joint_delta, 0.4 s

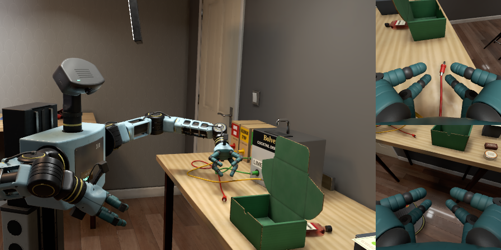R joints 90 123 -74 138 -43 56 -134, 352 -283 154, 51 64 -57, 78 -62 0, 33, tips 19 -25 109, 19 25 109, -19 21 131, -19 -21 131. L joints 110 72 -114 78 -25 67 -172, 544 313 104, 28 -81 -52, -95 -32 -1, 34, tips 19 25 110, 19 -25 109, -19 -21 131, -19 21 131. Torso joints 605. Base. Camera 703 -1087 546, -22 96 -18, 97 23 4

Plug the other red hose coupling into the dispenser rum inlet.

R502501498500500501499500t500500500i500500499r500500500 L193432866413387621484499t500500500i500500500
